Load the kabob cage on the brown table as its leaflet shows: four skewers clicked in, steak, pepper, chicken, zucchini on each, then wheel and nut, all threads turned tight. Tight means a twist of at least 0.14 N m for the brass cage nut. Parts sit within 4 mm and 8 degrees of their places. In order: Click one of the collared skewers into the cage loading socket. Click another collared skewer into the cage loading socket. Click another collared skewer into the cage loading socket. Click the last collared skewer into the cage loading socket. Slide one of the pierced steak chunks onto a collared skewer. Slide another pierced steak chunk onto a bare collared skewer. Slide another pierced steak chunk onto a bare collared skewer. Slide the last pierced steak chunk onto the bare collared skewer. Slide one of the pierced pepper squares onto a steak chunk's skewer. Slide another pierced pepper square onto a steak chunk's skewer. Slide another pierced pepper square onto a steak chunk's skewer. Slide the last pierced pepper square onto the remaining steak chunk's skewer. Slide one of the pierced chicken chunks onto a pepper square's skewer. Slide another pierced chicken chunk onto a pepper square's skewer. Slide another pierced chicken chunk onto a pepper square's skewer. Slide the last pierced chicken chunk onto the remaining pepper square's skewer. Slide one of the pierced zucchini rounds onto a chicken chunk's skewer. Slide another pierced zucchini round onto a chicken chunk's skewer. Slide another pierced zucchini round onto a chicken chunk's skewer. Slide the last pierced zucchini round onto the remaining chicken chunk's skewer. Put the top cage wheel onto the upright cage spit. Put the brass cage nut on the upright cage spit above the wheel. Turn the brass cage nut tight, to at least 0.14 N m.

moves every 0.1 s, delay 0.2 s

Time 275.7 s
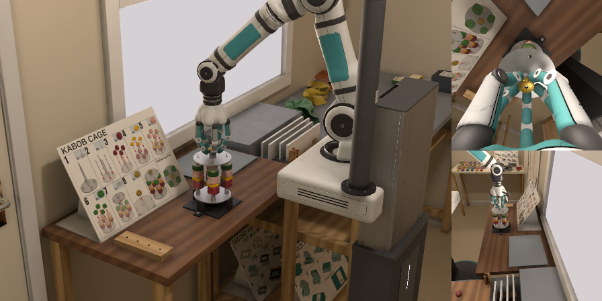C523 R492710742500600500557500418024t500479647i519493647m512515647r489516647l480494647e565584711

R502499500500552500500l514503493
R502499500500551500500t500510496l514502493
R502499500500551500500
R502499500500551500500t500509495
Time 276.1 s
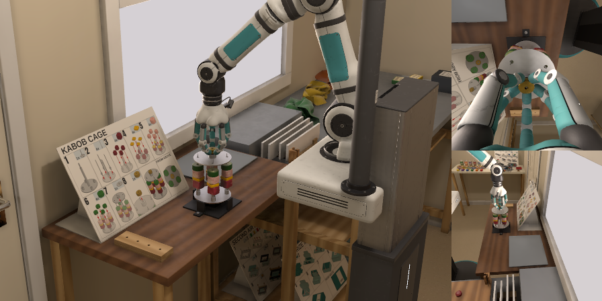C523 R492710742500600500484500401022t500481647i518494646m511516646r489516646l481495647e566584711

R502499501500551500500
R502499501500551500500
R502499500500551500500
R502499500500551500500
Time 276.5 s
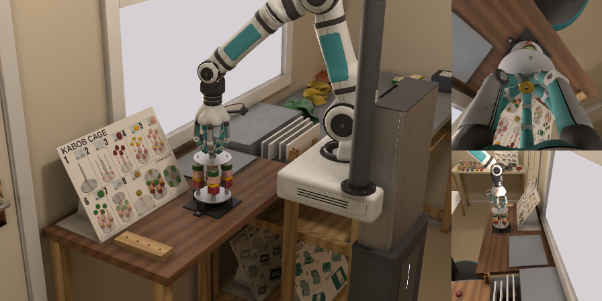C523 R492710742500600500419500441023t500481647i518494646m511516647r489516646l481495647e566584711

R502499501500552500500
R502499501500552500500i489504494m493489493l514501493
R502499501500551500500
R502499500500551500500r506488493
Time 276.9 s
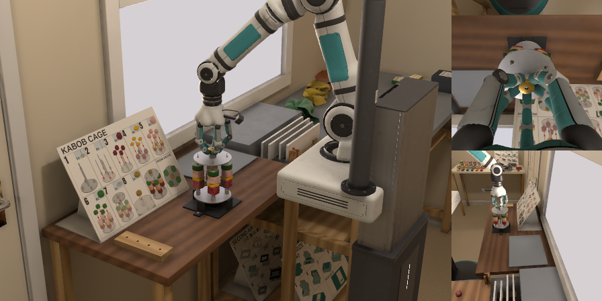C523 R492710742500600500401500516023t500481647i518494646m511516647r489516646l481495647e565584711

R502499500500551500500
R502499500500551501500
R502499501500551501500
R502499501500551500500
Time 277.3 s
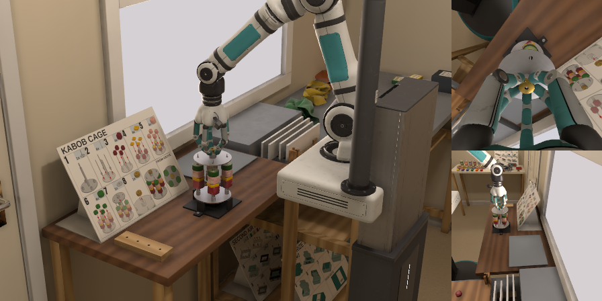C523 R492710742500600501440500580022t500481647i518494646m511516646r489516646l481495647e566584711

R502499500500551500500
R502499500500551500500
R502499500500552500500
R502499500500552500500
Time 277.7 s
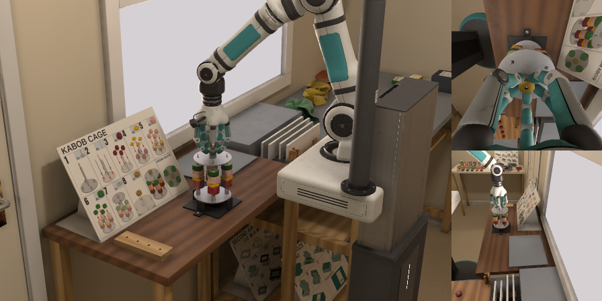C523 R492710742500600500513500599022t500481647i518494646m511515646r489515646l481495647e565584711

R502499500500551500500i489505494r505489494l514500494
R502499500500551500500
R502499500500551500500
R502499500500551500500
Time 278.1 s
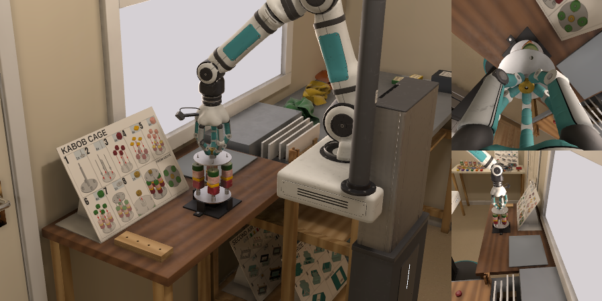C523 R492710742501600500579500561022t500481647i518494646m511515646r489515646l481494647e565584711

R502499500500551500500
R502499500500548500500
R502499500500530500500
Rm493490494l514502493
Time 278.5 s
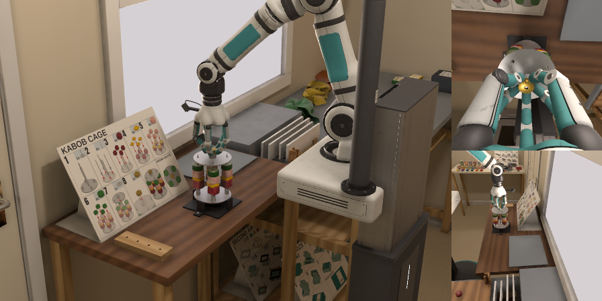C523 R492710742500600500599500489022t500480647i518494646m511515646r488515646l481494647e565584711

hold
R501499500501500500500
hold
hold
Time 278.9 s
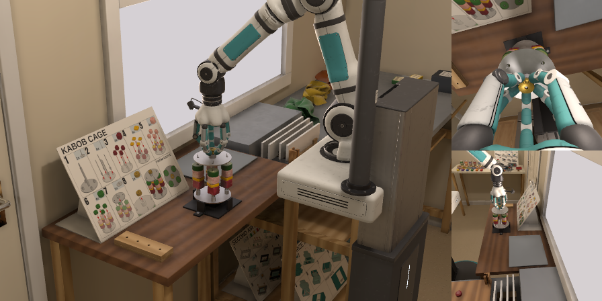C523 R492710742500600500598500480022t500480647i518494646m511515646r488515646l481494647e565584711

R502499501500499500500t500507497i491504496m495493496r504492496l511502495
R502499500500498500500t500503499i497501499m498497499r502497499l504501499
R502499500500497500500t500499500i501500500m501500500r500501500l500499500
R502499500500493500500l499500500
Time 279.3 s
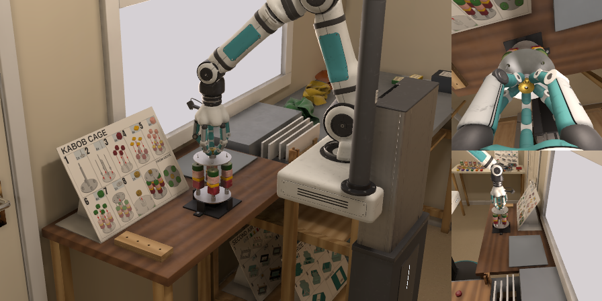C523 R492710742500600500598500482023t500480647i519494647m511516647r488515646l481494647e565584711

R502499500499476500500t500499499m501501499r499501499l499500499
R502499500499458500500i501500499
R501499501500449500500t500498500i502498500m502503500r498502500l497499500
R501499500500447500500t500497500i503498499r498502500l497499500
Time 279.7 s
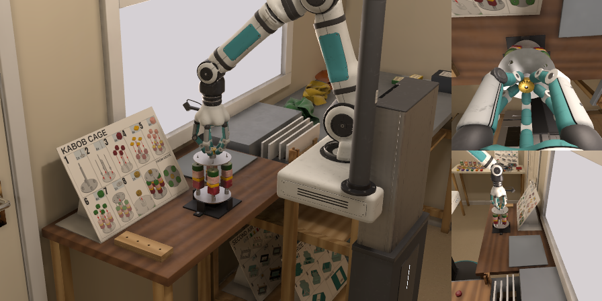C523 R492710742500600500598500517027t500478647i521494647m512517646r487516646l479493647e565584711

R502499500500447500500
R502499500500447501500i501500500r500502500
R501499501500447501500
R501499501500448500500t500501500i500500501m501500500
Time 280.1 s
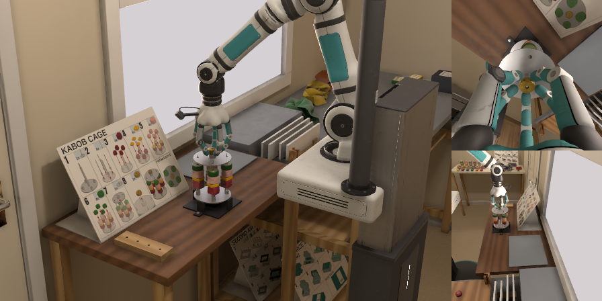C523 R492710742500600500556500583032t500475647i523493646m514519647r486518646l477492647e565584711

R501499501500448500500
R502499500500447500500
R502499500500447500500
R501499500500447500500r500501501
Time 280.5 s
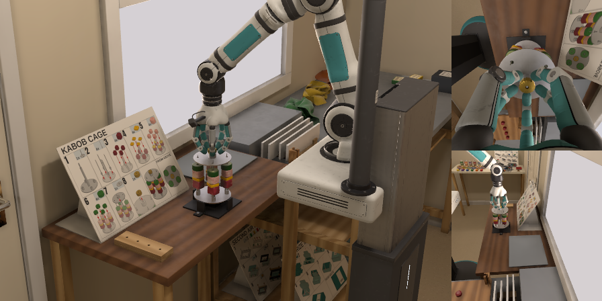C523 R492710742500600500479500598032t500476647i523493647m514519647r486519646l477492647e566584711

R501499501500448500500
R501500501500449500500
R502500500500450500500
R502499500500450500500
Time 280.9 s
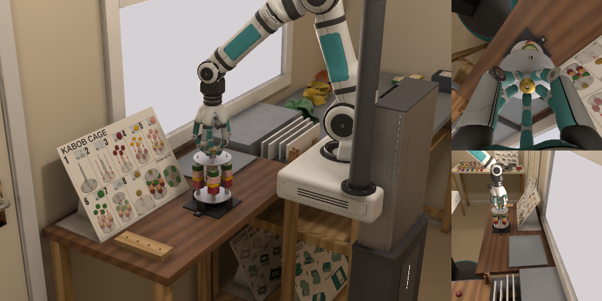C523 R492710742500600500416500554033t500476647i523493647m514519647r486520647l477492647e565584711

R501499500500449500500
R501499501500448500500
R502499501500448500500
R502499500500447500500
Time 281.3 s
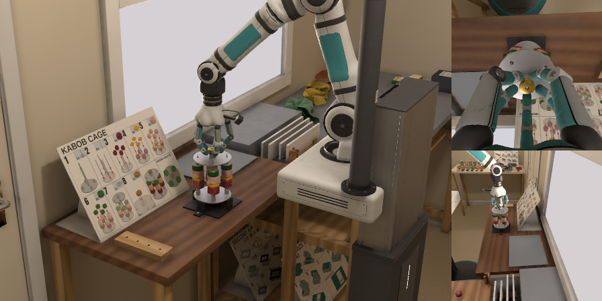C523 R492710742500600500402500479033t500476647i523493647m514519647r486520647l477492647e565584711

R501499500500447500500
R501499500500449500500
R502499501500465500500
R502499501500486500500
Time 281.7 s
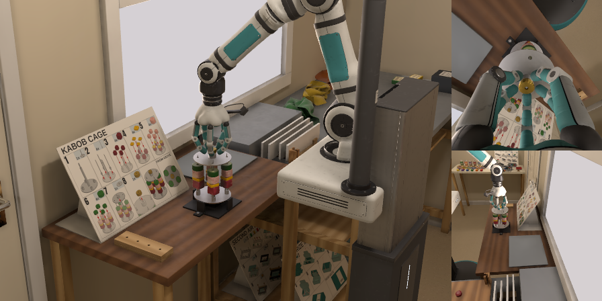C523 R492710742500600500446500416033t500476647i523493647m514519647r486520647l477492647e565584711

hold
hold
R501500500500502500500t500503500i497501500m498498500r502497500l503501500
R502500500500503500500t500506500i495502500m497496500r503495500l506502500
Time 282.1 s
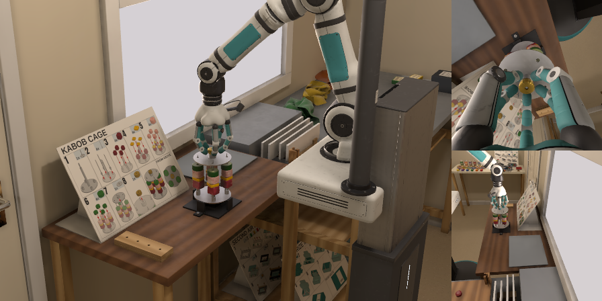C523 R492710742500600500457500410033t500476647i523493647m514519647r486520647l477492647e565584711

R502499500500503500500i495502500m497496500r503495500
R502499500500506500500t500506500i494502500m497496500l506502500
R502499500500523500500t500501499i494502500m499500500r500499499l501500499
R502499500500541500500t500504498i496501498m497497498r503494497l506502497
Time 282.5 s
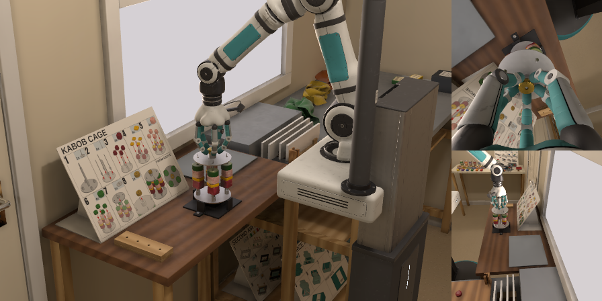C523 R492710742500600500452500412025t500480648i519494647m512516647r488518648l480494648e565584711

R501500500500549500500t500508495i491503494m493491494r508488493l512503493
R501500501500551500500t500513494i485505490m490486491r511483490l518505490
R501499501500552501500t500513493i484506490m489486490r511483489l519505489
R502498501500552501500
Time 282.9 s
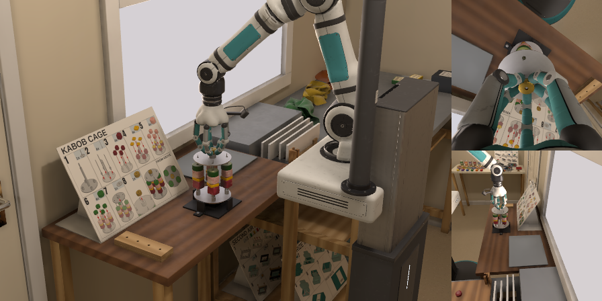C523 R492710742500600500407500463023t500481647i517494647m512515646r489517647l481495647e565584711

R502498501500551500500l518504490
R501498501500551500500m488488491
R501498500500551500500
R502498501500551500500m487488491l519502491
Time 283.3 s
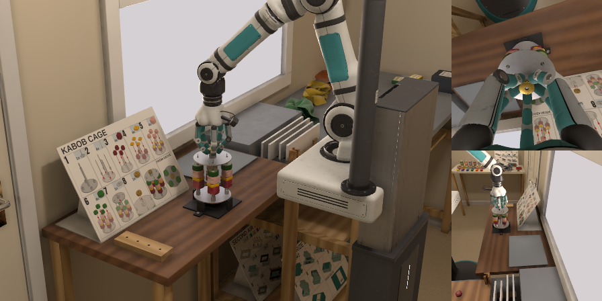C523 R492710742500600500408500539022t500482647i517494646m513514646r489517647l481495647e565584711

R502499501500552500500
R502498501500552500500i485510490m484490491r506482490l519499491
R502498501500552500500i485512490m482492491r504481491l519497490
R502499501500552500500i486514490m481493491l520495490
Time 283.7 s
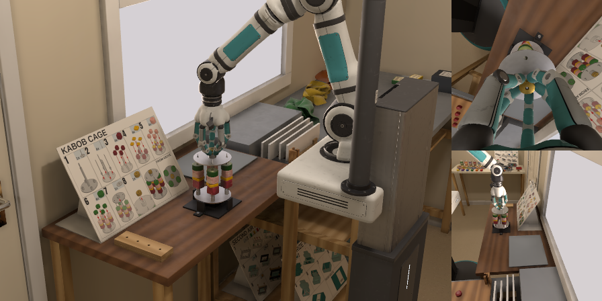C523 R492710742500600500462500593022t500482646i516491646m516512646r493518646l481498647e565584711

R502499501500552500500i488516491m479494491r501479491
R502498501500549500500i491520491m480493490r497477491l520496490
R503499501500531500500m480495491r494476491l521493490
Rt501512494r495475490l521498489
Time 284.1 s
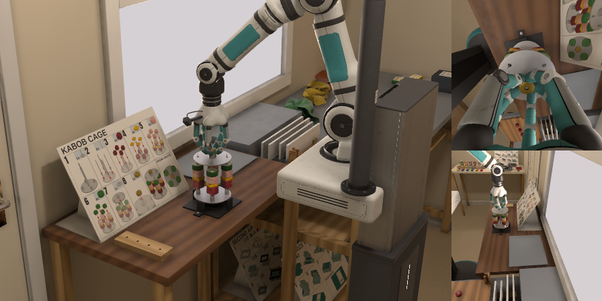C523 R491710742500600500536500593022t500482646i514490646m515511646r497520646l481494647e565584711

R504499500500503500500
hold
hold
hold
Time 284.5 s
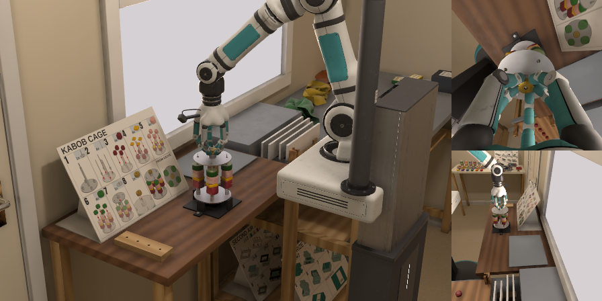C523 R491710742500600500544500590021t500481647i517496646m512513646r493518646l481493648e565584711

R503499499500522500500t501514492i486511490l522499488
R503499499500542500500
R504499499500533500500t501515492i486507491m483494491r498477490l524501487
Rt501515492i484504492m486490491l521506488
hold
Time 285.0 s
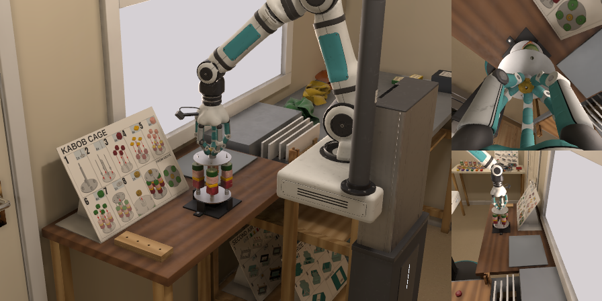C523 R492710742500600500575500566022t500480647i519498646m510515646r491516647l483491647e565584711

Rt501515492i483506491m486490491l520506488
hold
Rt501516492i483505490
Rt501513494i486504493m490491493r503484492l517505491
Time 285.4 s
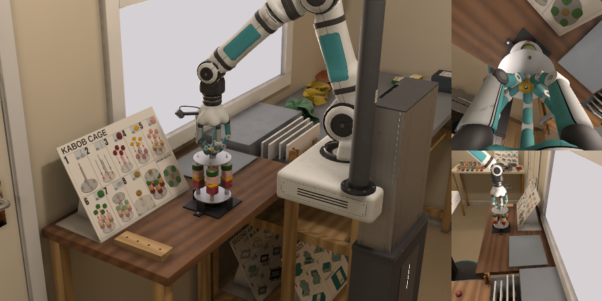C523 R492710742500600500576500565022t500480647i518497646m510515646r491516647l482492647e565584711

Rt500505498i495502498m496497498r501493498l507502497
R502498499t500500499i500501500m500501500r499500500l500499500
Rt500499500i501500500r499500500l500499500
R502497500500501500500m499501499r498500499l499499499
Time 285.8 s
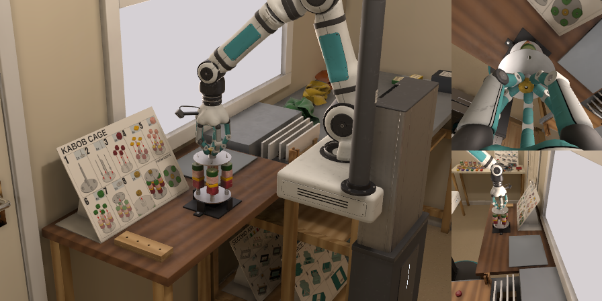C523 R492710742500600500576500565024t500479648i519497647m512515647r492518647l481492648e566584711

R502489500t500499499i500500499m499501499
R502480500t500498499i502500499m500502499r498501499l498499499
R502472500t500494499i505498499m503505500r495505500l494499500
R502466500t500492500i508496500m506507500r493507500l491499500
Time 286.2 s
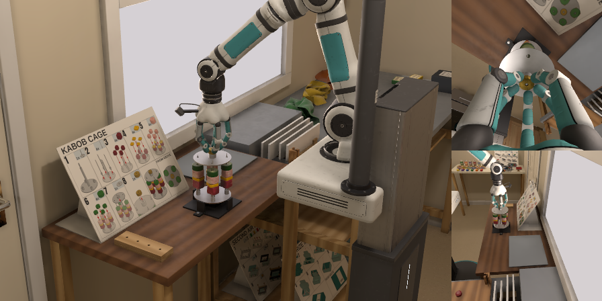C523 R492705742500600500577500564027t500478647i520496646m512517646r490518646l480491647e568583709

R501464501i507495500m505506501
R501465501r496503500
R501471501
R502480500m501501500
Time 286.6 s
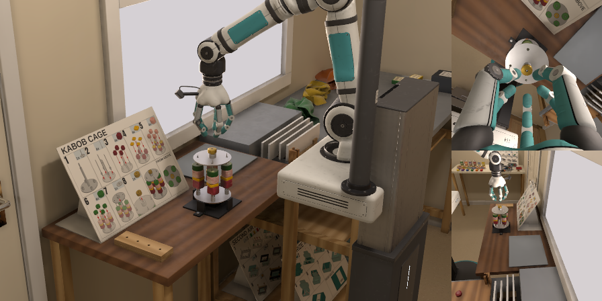C523 R492690742500600500577500564043t500470647i528492646m517524646r483524646l472490647e576581706

R501489501
R501496501
hold
hold
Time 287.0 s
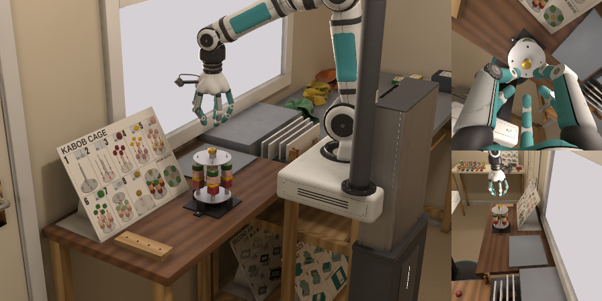C523 R492685742500600500577500564045t500470647i529491646m518524646r482525646l471490647e578581705

hold
hold
hold
hold
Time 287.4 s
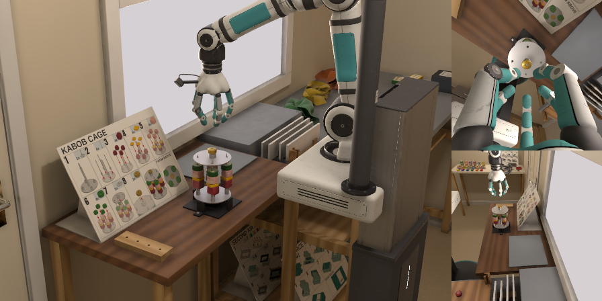C523 R492685742500600500577500564045t500470647i529491646m518525646r482525646l471490647e578581705

hold
hold
hold
hold
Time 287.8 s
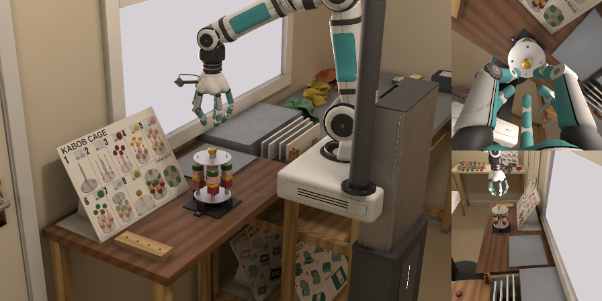C523 R492685742500600500577500564045t500470647i529491646m518525646r482525646l471490647e578581705

done
